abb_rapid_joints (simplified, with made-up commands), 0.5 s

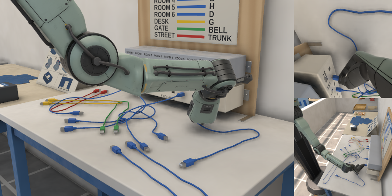R joints 8 27 57 50 -73 103, 744 113 69, 49 87 -5, -10 0 -100, 0, tips 18 46 149, 23 59 150, 8 52 85, -13 48 76. Torso joints 757. Base. Camera 50 -609 366, 53 80 -27, 83 -56 -2
MoveAbsJ [8.0,26.8,57.3,50.2,-72.8,103.0], v10, fine, tool0;
g_MoveTo 0.0;
Set_thumb [18.0,46.1,148.9];
Set_index [22.8,59.3,149.5];
Set_middle [8.0,52.3,85.2];
Set_ring [-13.5,48.4,75.6];
Set_torso [757.5];
Set_base [0.0,0.0,0.0];

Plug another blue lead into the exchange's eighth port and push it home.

MoveAbsJ [7.6,27.6,57.9,48.7,-75.0,106.6], v20, fine, tool0;
g_MoveTo 0.6;
Set_thumb [19.8,52.0,147.4];
Set_index [23.0,57.8,148.7];
Set_middle [8.0,52.3,85.7];
Set_ring [-13.5,48.6,77.0];
